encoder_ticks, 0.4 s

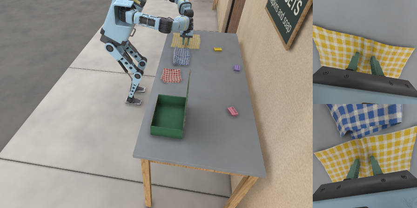R joints 115 21 -101 84 88 -77 -25, 549 -88 13, 0 1 -100, -100 3 0, 32. L joints 113 19 -99 82 86 -79 -27, 549 72 13, 0 0 -100, 100 -2 0, 32. Torso joints 386. Base. Camera 545 -1827 973, -11 69 -71, 99 15 0
3352,2287,900,3000,3047,1172,1765,32,3336,2259,923,2979,3031,1150,1741,32,386,0,0,2048

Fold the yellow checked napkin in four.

3349,2288,898,2999,3045,1175,1763,27,3334,2258,922,2978,3029,1152,1741,26,386,0,0,2048
